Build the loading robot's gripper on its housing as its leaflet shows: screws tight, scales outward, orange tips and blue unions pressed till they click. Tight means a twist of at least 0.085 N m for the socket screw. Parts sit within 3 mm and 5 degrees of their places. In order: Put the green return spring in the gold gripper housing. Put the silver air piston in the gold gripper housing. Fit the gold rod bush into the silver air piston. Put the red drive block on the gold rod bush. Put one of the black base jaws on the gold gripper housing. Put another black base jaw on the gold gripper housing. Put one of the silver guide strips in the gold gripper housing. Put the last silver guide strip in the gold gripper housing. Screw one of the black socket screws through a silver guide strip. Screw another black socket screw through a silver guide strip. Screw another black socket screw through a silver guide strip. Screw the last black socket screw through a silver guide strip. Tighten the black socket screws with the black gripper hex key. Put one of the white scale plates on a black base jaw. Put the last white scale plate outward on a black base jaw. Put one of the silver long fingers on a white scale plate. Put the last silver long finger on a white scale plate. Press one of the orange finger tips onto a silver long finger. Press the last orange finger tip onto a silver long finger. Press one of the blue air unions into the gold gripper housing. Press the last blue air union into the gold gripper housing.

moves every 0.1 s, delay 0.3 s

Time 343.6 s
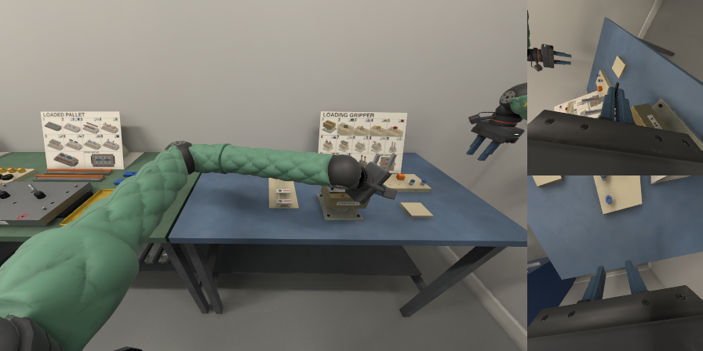C535 R710587402500600500502500600036e679545279 L596591355584550521452587485004e430573379

L496500498
L495499498500502500500
L494500498500503500500
L495500498500504500500
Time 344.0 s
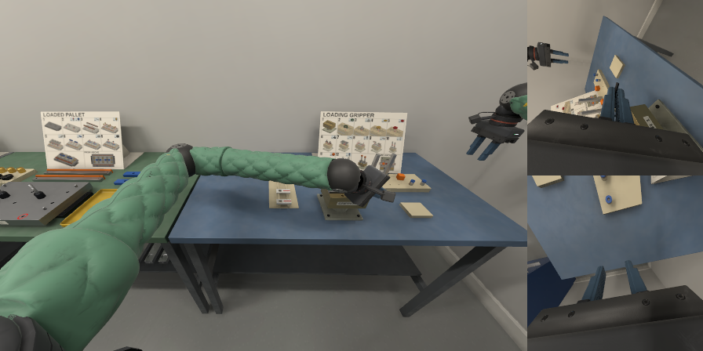C535 R710587402500600500502500600036e679545279 L596593355584550521452586484004e430575379

L496501499499504500500
L496500499499505500500
L494500498499508501500
L491500498499512501500
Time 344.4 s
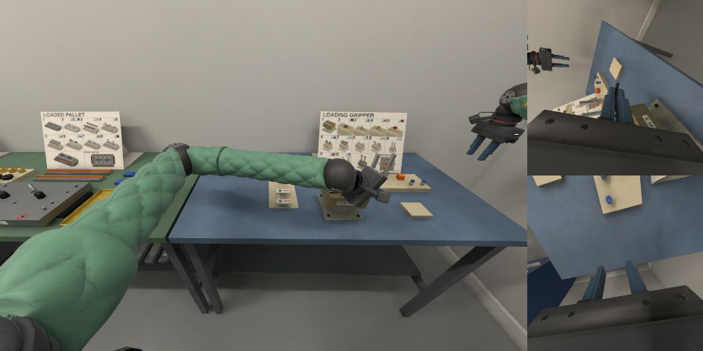C535 R710587402500600500502500600036e679545279 L595593354585550518452587487004e427574379

L488499497500516500500e485461501
Re494502513 L487498498500517500500e487454500
L487498499500516501500e492465500
L487498500501515501500e492494499
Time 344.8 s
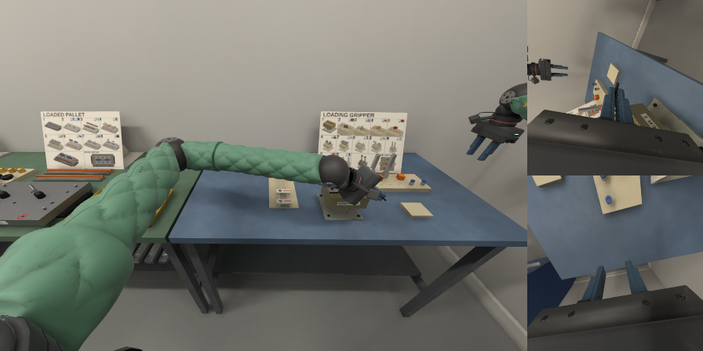C535 R710587402500600500502500600036e679545278 L593594354586550506450586493004e423568379

L487498501501514501500e493529498
L487498501501513500500e495544497
L491497501500507500500e499530498
Le503514499
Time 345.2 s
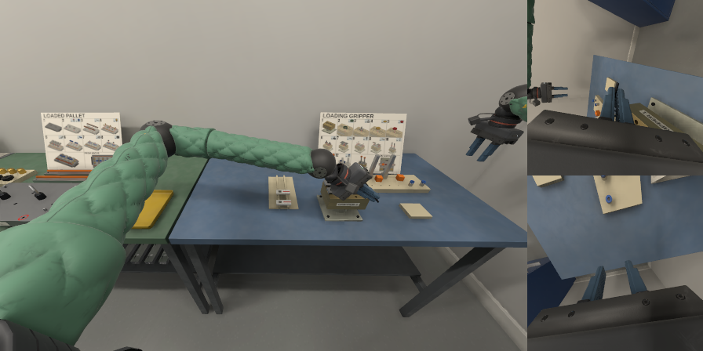C535 R710588402499600500502500600036e679545278 L588595353585550483450587506004e417556379

L496498500
L496498500501500500500
hold
hold
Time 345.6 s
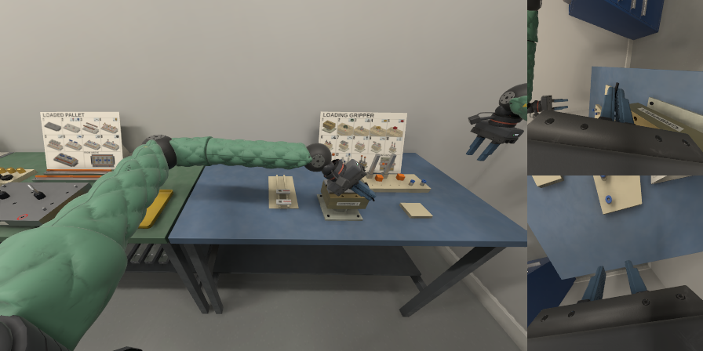C535 R709588402500600500502500600036e679545278 L586594353582550472451587512004e415567378

L501498500500493501500e507488502
L505497499500488501500e508474504
L504494499500490500500e507479503
L502490499501495500500
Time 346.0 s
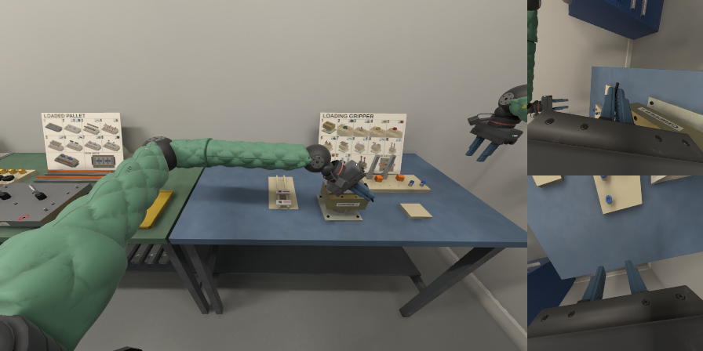C535 R709588402500600500502500600036e679546278 L586595354582550472452587512004e414568378

L500486499
L501487499502500501500
L514493502511502504500
L527501505521504508500
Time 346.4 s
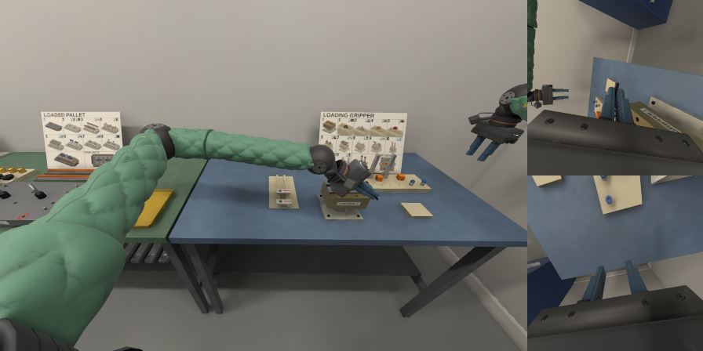C535 R710587402500600500502500600036e679545279 L588592354585550483450586506004e416557379

L534511507527507513500e559464504
L533517509530508516500e563458500
L529517509531510517500
L526517508530512519500
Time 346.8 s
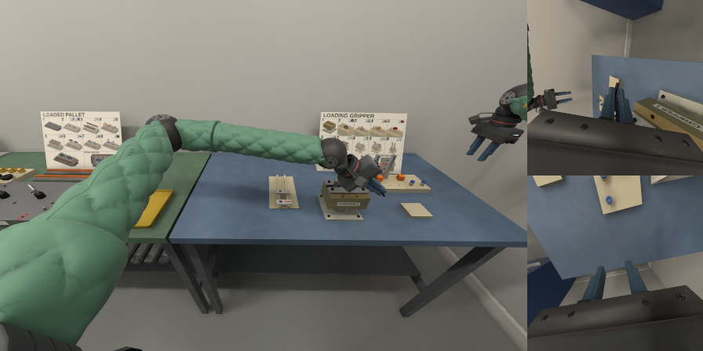C535 R710587402500600500502500600036e679545278 L595590355581557489446581522004e426549380

L523516508528513520500
L523517508527514522500
L523517508525515523500
L523517507523516525500
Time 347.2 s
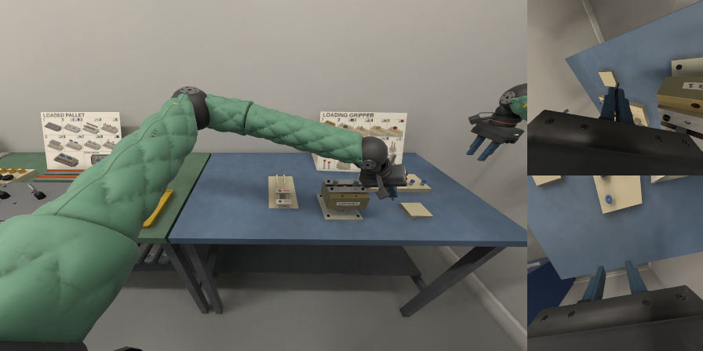C535 R709587402499600500502500600036e678545278 L608598359564577508436547561004e451530378

L522517507520516526500e571485472
L523518506519517527500
L524520507516517528500
L524522507514516528500
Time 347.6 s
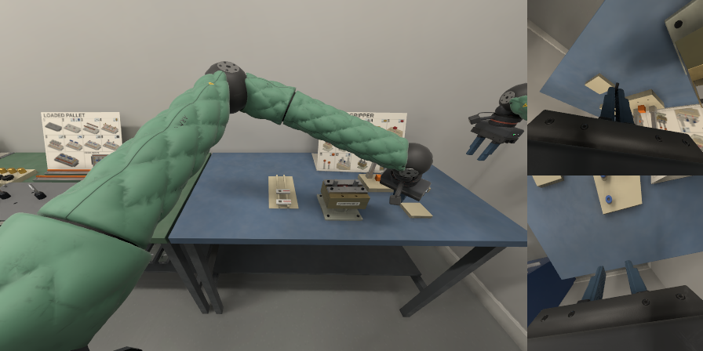C535 R709587402500600500502500600036e678545278 L618605363542587525443504582004e479517369

L523525505511516527500e563543476
L519525504508513524500e547560486
L509521503504507513500e528548493
L502516500e516530496
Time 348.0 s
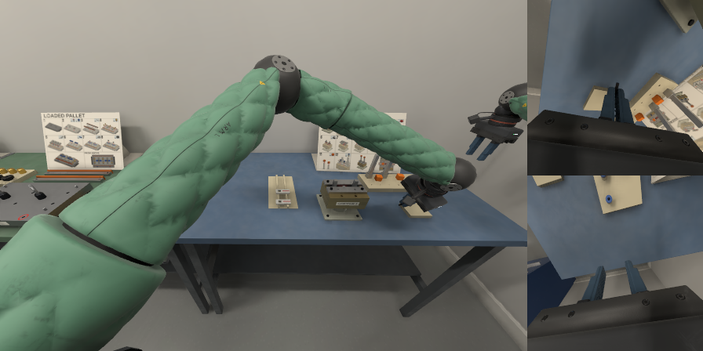C535 R709587402500600500502500600036e678545279 L630616367510589544478459589004e508515356

L498508499501500500500
L498503498
hold
hold
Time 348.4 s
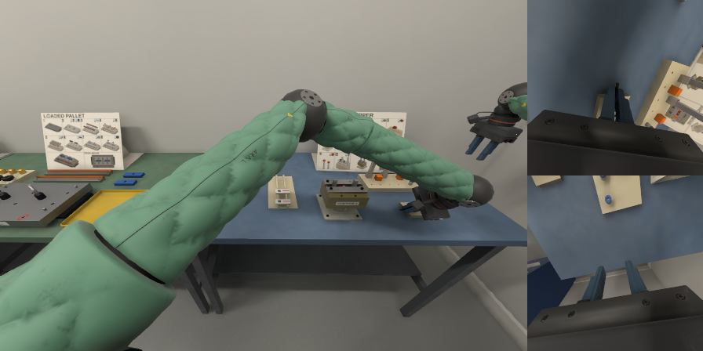C535 R708588402500600500502500600036e677545279 L635626368496587550499450587004e519530352

hold
hold
L499499499500501500512
hold
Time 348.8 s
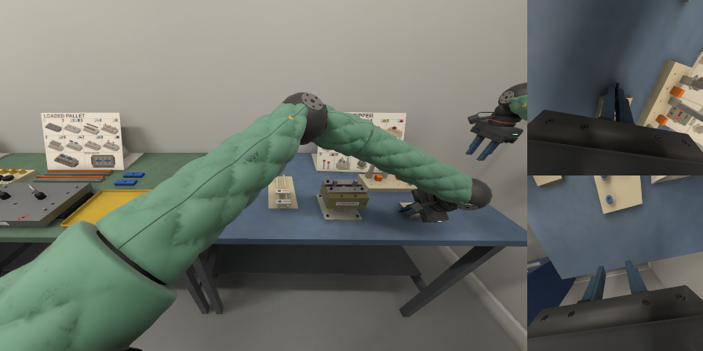C535 R709587402500600500502500600036e678545279 L635627368496586550499450586004e520531352

hold
hold
hold
hold
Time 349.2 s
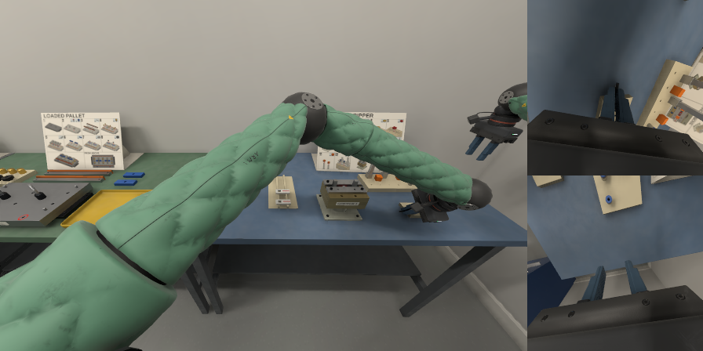C535 R709587402500600500502500600036e678545279 L635627368496586550500450586012e520531352

L498498500500499500484
hold
hold
hold
hold
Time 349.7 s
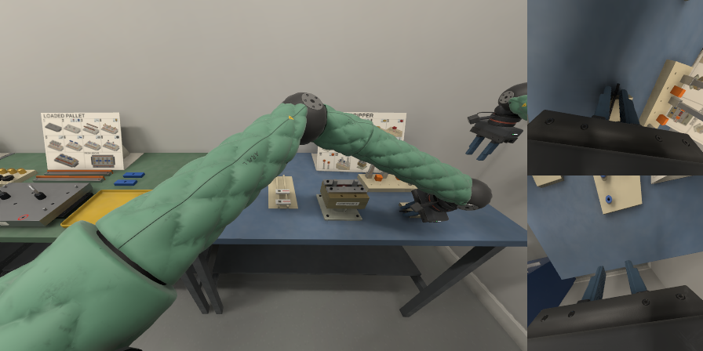C535 R709587402500600500502500600036e678545279 L635627368496586550500450587016e520531352

hold
L499491499
L497484497500500498500
L488478488498496492500
L478474480495492484500
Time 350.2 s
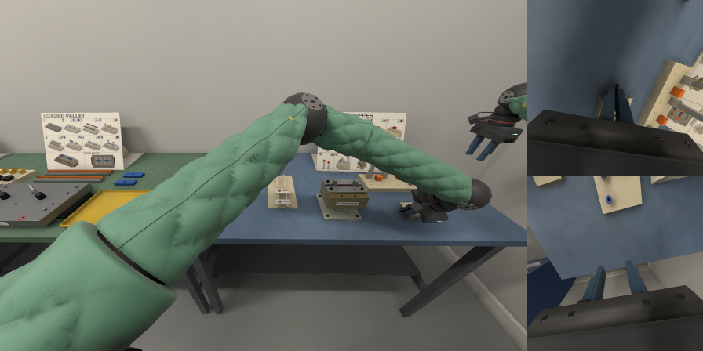C535 R709587402500600500502500600036e678545279 L635627368495586550499450587004e520531352

L468473479493488478500
L460474481490485474500e440495531
L457475484486483471500
L456476486482481470500
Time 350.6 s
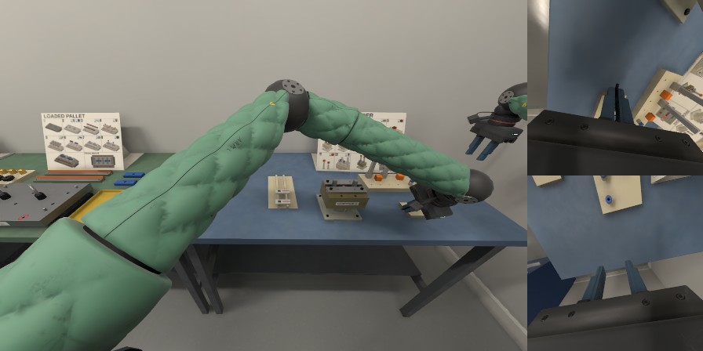C535 R708587402500600500502500600036e677545279 L629618363507588546484455588004e510526357

L457478487480481471500
L458479488478482472500
L458480489476483474500
L456479491473484475500
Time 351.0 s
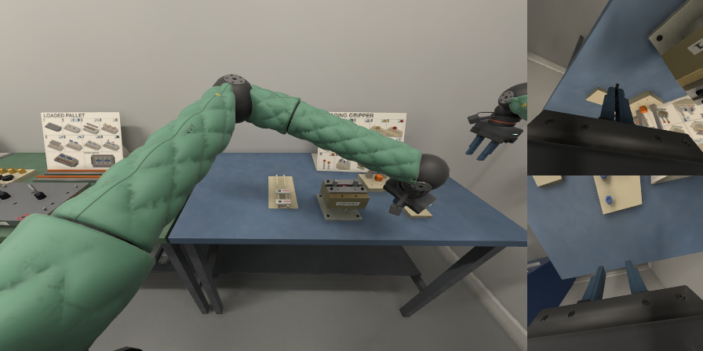C535 R709587402500600500502500600036e678545279 L611607356535588532447490585004e479524372

L454479492471485476500
L452479493469486478500e419553498
L451480494469488480500e422548491
Re493503513 L452481497470490483500
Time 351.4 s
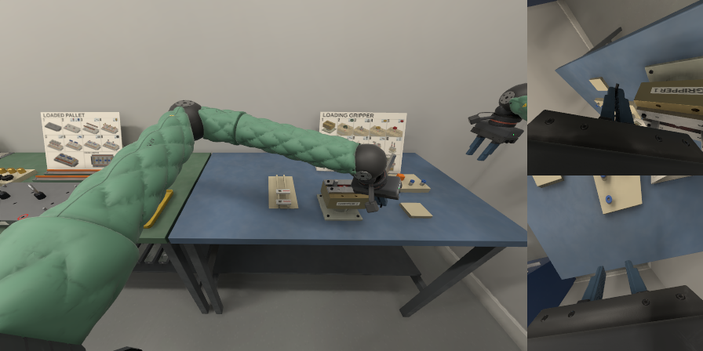C535 R709587402500600500502500600036e679545278 L593598352562578513434542562004e443541380

L453486502473493486500
L458489506478495489500
L471499508485497493500
L487504507492499496500
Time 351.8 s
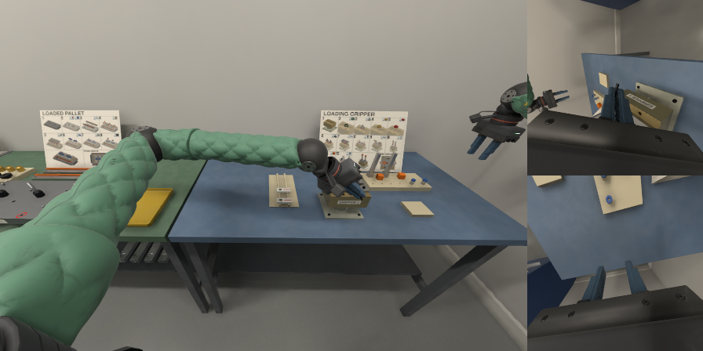C535 R710586402500600500502500600036e679545278 L572588350580559494443579523004e408560377

L496504504
L498501501499500500500
hold
L499498499
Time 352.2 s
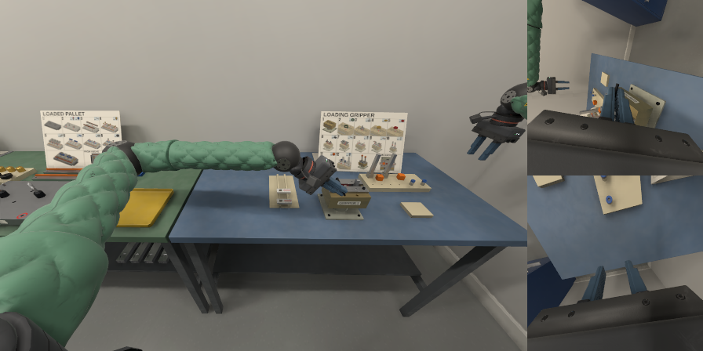C535 R710586402500600500502500600036e679544279 L562589354586550487450587505004e390568370

hold
L499499499
hold
hold
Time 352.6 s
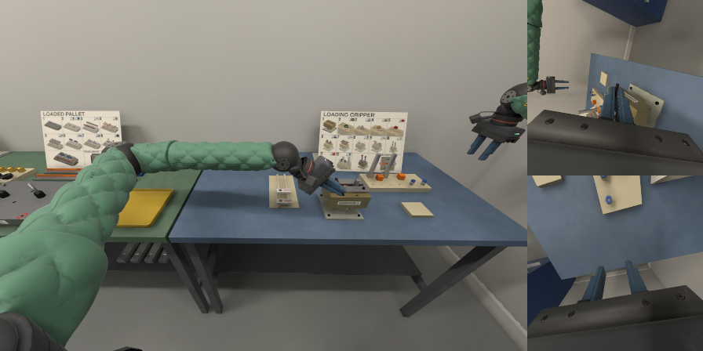C535 R710586402500600500502500600036e679544279 L562589354586550487450587504004e389569370

hold
L499502498
L500506498499499500500
L500507499
L499505499
L497502499
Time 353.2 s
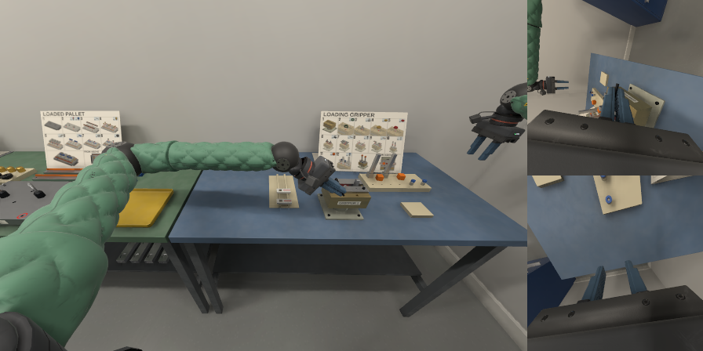C535 R710586402500600500502500600036e679544279 L562590354585550487450586504004e389569370

L496501499
L495501499499502500500
L495501499499504500500
L495501499499504501500
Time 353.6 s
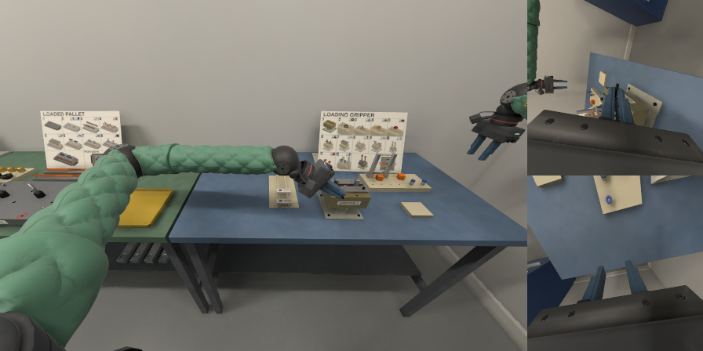C535 R710586402500600500502500600036e679544279 L562592354586550487450587504004e389571370

L496501499499504501500
L496502500499506501500
L495502500499508501500e503508500
L492501501499512501500e504514499
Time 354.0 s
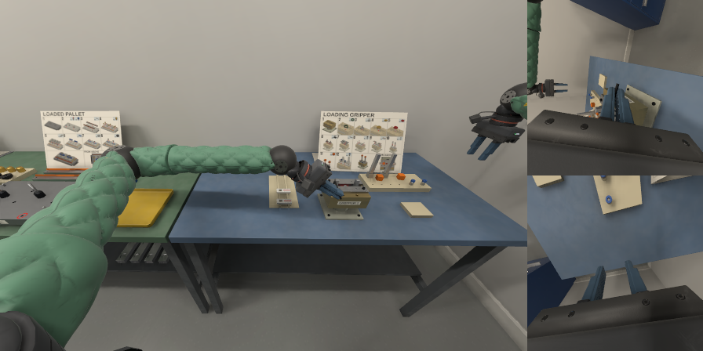C535 R710586402500600500502500600036e679544279 L561592354585549483451587506004e388572369

L488501502499516501500e506522499
L487501503499518501500
L487501504499518501500
L488500505499518501500
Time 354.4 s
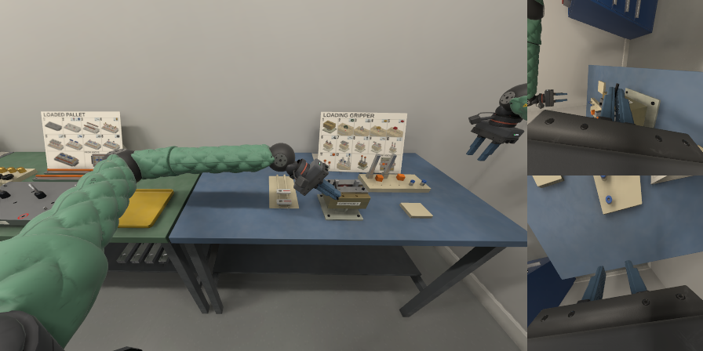C535 R710587402500600500502500600036e679545279 L559594354582549471452587513004e388576369

L489500505500517501500e517511504
L493500503500511501500
L497500501
hold
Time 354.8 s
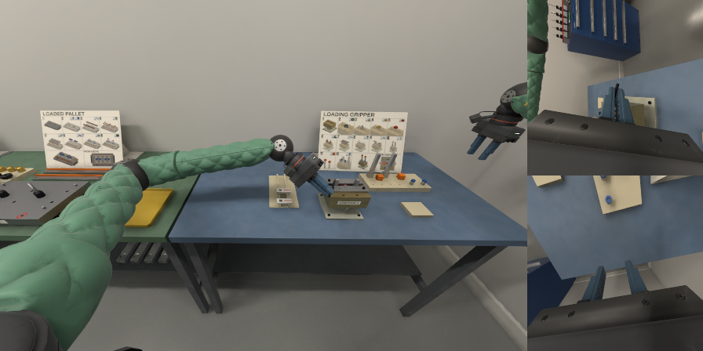C535 R710586402500600500502500600036e679544279 L554592356571549449458587526004e391584368

hold
hold
hold
L495500503500506501500
L492501506500513501500
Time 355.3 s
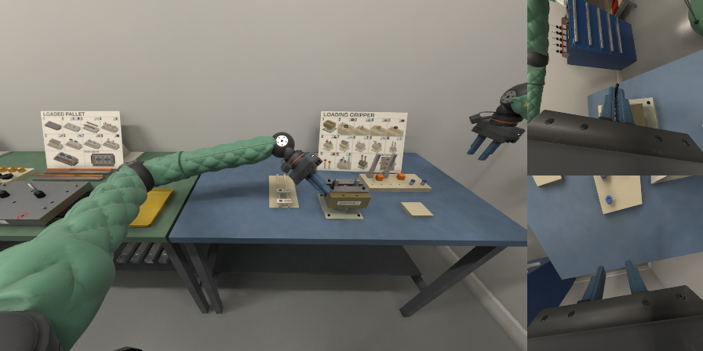C535 R710586402500600500502500600036e679544279 L552593357565549442461587530004e393585369

L491501507500516501500e522504507
L492501508500516501500e524501508
L492500508500516501500e526503508
L493500508501516501500e529510506
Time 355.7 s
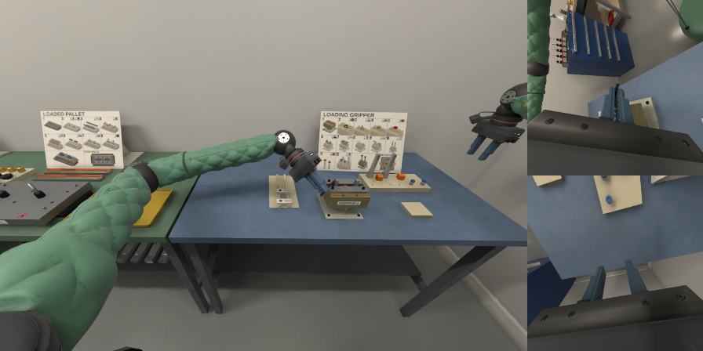C535 R710586402500600500502500600036e679544279 L550593359557549434465587535004e396587370

L494500508501516501500e533517504
L494499509501516500500e534521503
L494500509501516500500e536520503
L495499509501515500500
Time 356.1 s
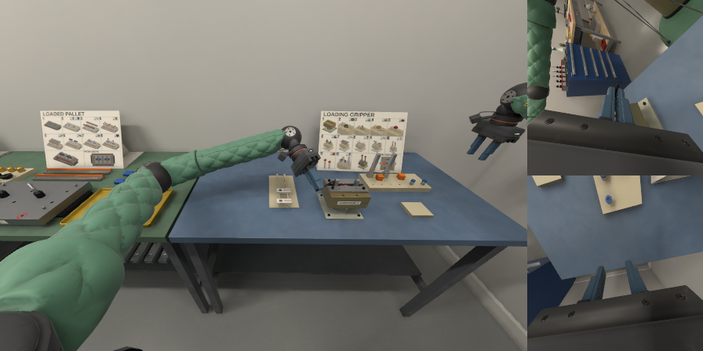C535 R710586402500600500502500600036e679544279 L547593362538549422474587542004e405588372

L497499506501509500500
hold
hold
hold
